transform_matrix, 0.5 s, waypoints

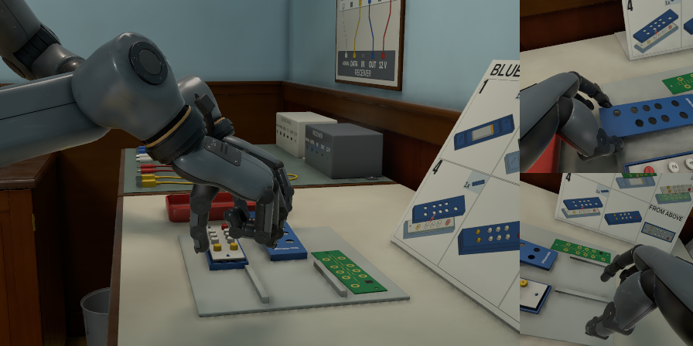R 409 -161 71, 9 28 -96, 95 -32 0, 42, tips 17 4 124, 27 80 125, 6 44 75, -13 40 67. L 516 94 29, -4 -46 -89, -100 -4 6, 26, tips 17 -17 123, 26 -74 125, 6 -45 63, -14 -43 57. Camera 230 -805 275, 29 94 -19, 95 -30 0
right matrix: 0.305 0.948 0.092 0.409 0.907 -0.318 0.277 -0.161 0.292 -0.001 -0.956 0.071; gripper: 0.042; thumb: 0.017 0.004 0.124; index: 0.027 0.080 0.125; middle: 0.006 0.044 0.075; ring: -0.013 0.040 0.067
left matrix: 0.066 -0.997 -0.038 0.516 -0.885 -0.041 -0.463 0.094 0.460 0.065 -0.885 0.029; gripper: 0.026; thumb: 0.017 -0.017 0.123; index: 0.026 -0.074 0.125; middle: 0.006 -0.045 0.063; ring: -0.014 -0.043 0.057

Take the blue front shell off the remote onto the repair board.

right matrix: 0.302 0.950 0.082 0.408 0.910 -0.313 0.271 -0.161 0.283 -0.008 -0.959 0.071; gripper: 0.019; thumb: 0.017 0.021 0.124; index: 0.026 0.068 0.125; middle: 0.006 0.043 0.075
left matrix: 0.067 -0.997 -0.037 0.516 -0.887 -0.042 -0.459 0.094 0.456 0.064 -0.888 0.021; gripper: 0.011; thumb: 0.019 -0.024 0.122; index: 0.025 -0.066 0.124; middle: 0.006 -0.044 0.063; ring: -0.013 -0.043 0.057
